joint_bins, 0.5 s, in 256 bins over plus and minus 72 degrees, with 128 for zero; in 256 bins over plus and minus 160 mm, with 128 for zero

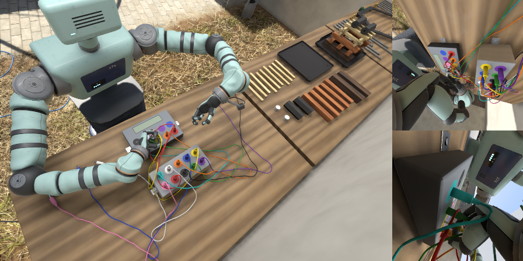R joints 78 53 -58 100 -53 66 18, 484 19 886, 23 87 -43, -95 29 10, 1, tips 14 29 90, 16 47 92, 5 38 53. L joints 91 70 -52 89 -61 82 -26, 590 110 1030, 41 -91 -9, 68 24 69, 11, tips 14 -23 90, 14 -56 91, 6 -37 62. Torso joints 119. Base. Camera 758 -167 1584, -25 41 -88, 68 72 14

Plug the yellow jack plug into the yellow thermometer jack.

128 128 128 128 128 128 128 0 129 132 126 129 125 125 128 128 128 128 128 128 128 128 128 128 33 128 128 128 128 128 128 128 128 128 128 128 128 128
